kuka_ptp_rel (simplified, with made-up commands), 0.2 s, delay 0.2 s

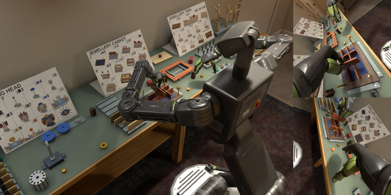R joints 49 88 -55 126 94 -49 -16, 372 -285 127, 1 0 -100, 65 76 1, 96, tips 15 -12 123, 21 106 124, 4 106 125, -13 107 122, -28 104 102. L joints 72 31 -74 91 94 -65 -32, 477 26 109, -1 0 -100, -7 100 1, 0, tips 15 -37 124, 17 -52 126, 6 -45 63, -10 -43 56, -22 -42 51. Torso joints 394. Base. Camera -391 886 1125, 56 -50 -67, -67 -74 -1

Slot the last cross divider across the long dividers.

L: PTP_REL {A1 0.00, A2 0.10, A3 0.01, A4 0.19, A5 -0.01, A6 -0.01, A7 0.10}
